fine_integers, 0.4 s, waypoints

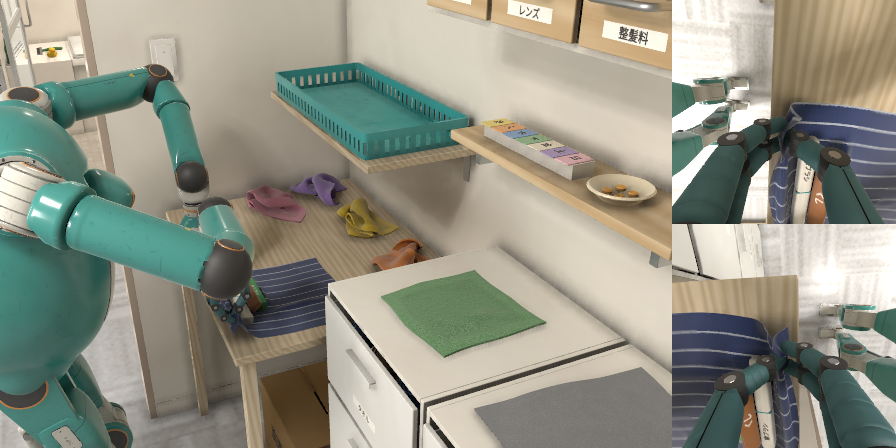R 350 -111 51, 4 -1 -100, -100 0 -4, 0, tips 0 -6 146, 12 4 148, -12 5 147. L 349 115 50, 4 1 -100, 100 1 4, 0, tips 0 4 146, 12 -5 147, -12 -3 147. Base. Camera 87 -1371 868, 34 84 -43, 92 -39 -3
34954,-11141,5125,-22037,22056,-578,0,0,-587,14632,1152,405,14811,-1152,476,14716,34861,11499,5047,21913,22215,451,0,0,369,14636,1152,-470,14701,-1152,-290,14743,0,0,0

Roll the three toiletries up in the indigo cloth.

36783,-11157,6121,-22788,22786,1078,0,0,1323,13655,1152,-1172,14083,-1151,-920,14082,36709,11549,6062,22637,22949,-1251,21,0,-1539,13621,1151,908,14005,-1151,1161,14035,1,21,0
